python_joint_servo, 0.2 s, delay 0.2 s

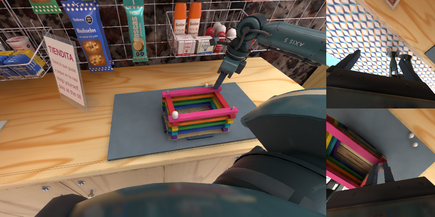R joints 76 98 -71 111 -85 84 -13, 356 -477 146, 16 7 -98, 43 -90 1, 17. L joints -18 127 28 86 125 -97 13, 420 419 337, 0 0 -100, 0 -100 0, 110. Torso joints 397. Base. Head -34 46. Camera 96 -45 473, 58 -39 -71, -56 -83 0
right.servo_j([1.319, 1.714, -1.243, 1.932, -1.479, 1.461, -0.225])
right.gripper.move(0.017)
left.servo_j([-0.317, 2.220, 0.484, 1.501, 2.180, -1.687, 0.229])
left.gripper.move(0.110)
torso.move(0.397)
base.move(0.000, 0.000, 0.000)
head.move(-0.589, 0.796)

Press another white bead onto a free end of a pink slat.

right.servo_j([1.318, 1.717, -1.243, 1.929, -1.472, 1.453, -0.231])
right.gripper.move(0.028)
left.servo_j([-0.316, 2.220, 0.483, 1.502, 2.179, -1.686, 0.229])
